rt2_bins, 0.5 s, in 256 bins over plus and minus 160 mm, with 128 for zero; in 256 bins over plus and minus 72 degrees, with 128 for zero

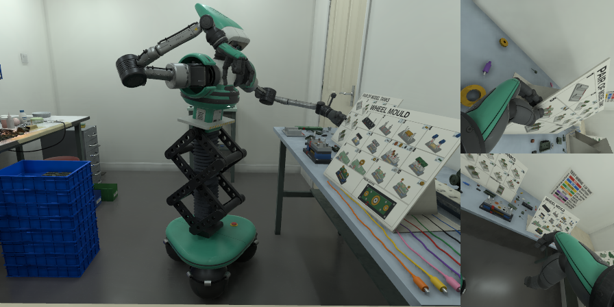R 331 -344 1125, 1 0 -100, 97 26 1, 68, tips 15 5 124, 23 88 125, 6 88 125, -10 40 66, -21 39 59. L 617 420 919, 47 -88 0, -77 -41 49, 0, tips 15 -36 124, 24 -50 125, 6 -50 125, -10 -41 57, -21 -40 52. Base. Camera 860 -1349 1164, -46 85 -26, 87 49 2

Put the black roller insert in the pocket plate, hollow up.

0 128 128 128 128 128 128 74 128 128 128 128 128 128 128 128 128 128 128 128 128 128 128 135 148 127 128 128 125 255 128 128 128 128 128 128 128 128 128 127 127 127 128 127 127 128 128 128
